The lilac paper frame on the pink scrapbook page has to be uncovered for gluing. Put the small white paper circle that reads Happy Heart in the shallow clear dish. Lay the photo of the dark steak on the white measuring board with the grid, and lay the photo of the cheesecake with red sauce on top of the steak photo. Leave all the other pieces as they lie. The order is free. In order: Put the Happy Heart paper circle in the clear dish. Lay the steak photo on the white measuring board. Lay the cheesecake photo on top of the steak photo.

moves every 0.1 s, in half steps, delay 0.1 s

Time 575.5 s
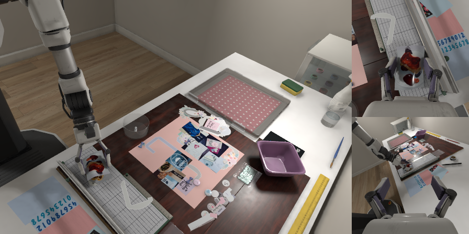C543 R395608318581536546540522411096e314524322 L455667366528577442410501457065e421549415

L501514503
hold
hold
hold
hold
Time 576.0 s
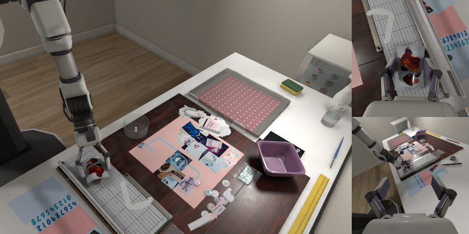C543 R395608318581536546540521411096e314524322 L455669366528577442410500457065e422552414

hold
L501500503
hold
L501498503
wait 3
L499500502498500499507
L499502502498500499514
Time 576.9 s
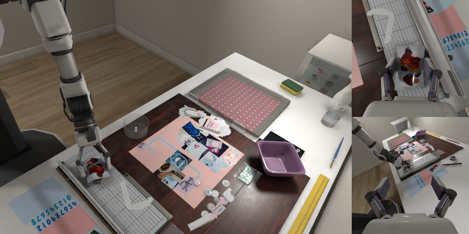C543 R395608318581536546540522411096e314524322 L456669366528577442410500457065e422552414

L499502502
L500500500
L500492500
L499484502
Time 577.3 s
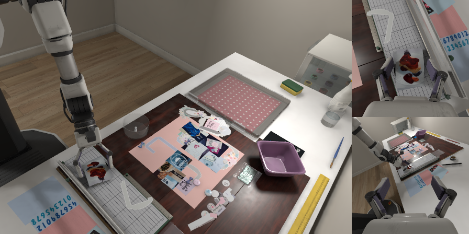C543 R395608318581536546540522411096e314524322 L456670366528576442410500457079e423553414

L499470502
L498458505500500500505
L492442518
L486430533499500502512
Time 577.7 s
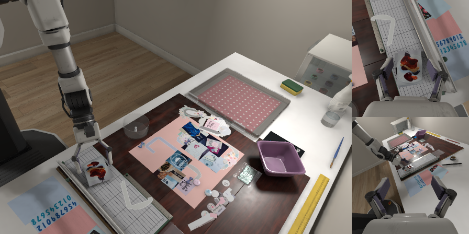C543 R395608318581536546540522411096e314524322 L456663366528576442410500457083e421548414

L478436551
L473452560500500500505
L477468553
L484480537
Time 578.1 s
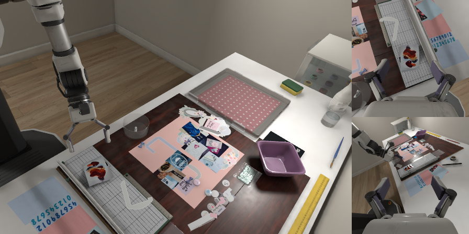C543 R395608318581536546540521411096e314524322 L450651377528576442410500457096e418533419

L491492520
hold
hold
L499498502
hold
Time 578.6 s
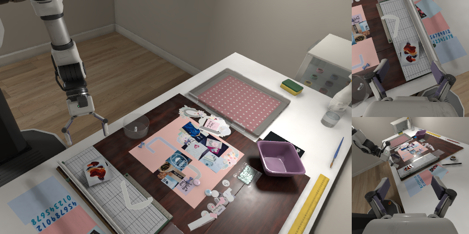C543 R395608318581536546540522411096e314524322 L449650380528576442410500457096e418532420

hold
hold
hold
hold
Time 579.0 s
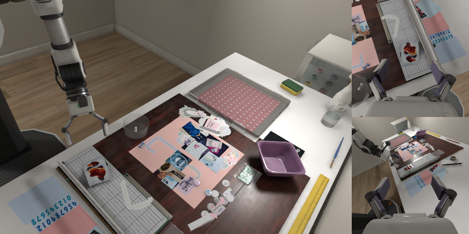C543 R395608318581536546540521411096e314524322 L449650379528576442410500457096e418532420

hold
hold
hold
hold
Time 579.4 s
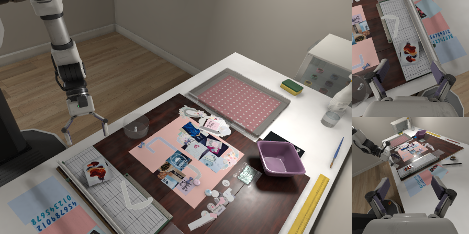C543 R395608318581536546540521411096e314524322 L449650379528576442410500457096e418532420

done
